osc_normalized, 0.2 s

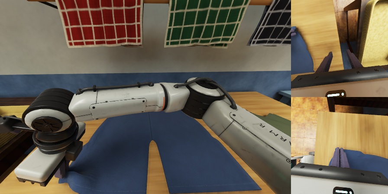R 336 221 850, 7 37 -93, 98 -19 0, 4. L 448 419 939, 34 -3 -94, 9 100 0, 60. Base. Head -8 30. Camera 160 -12 1195, 86 -12 -50, -14 -99 0

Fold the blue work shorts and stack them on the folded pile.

[0.003, -0.067, 0.128, 0.023, -0.006, -0.015, 0.99, 0.000, 0.000, 0.000, 0.000, 0.000, 0.000, 0.06, 0.000, 0.000, 0.000, 0.000, 0.000]
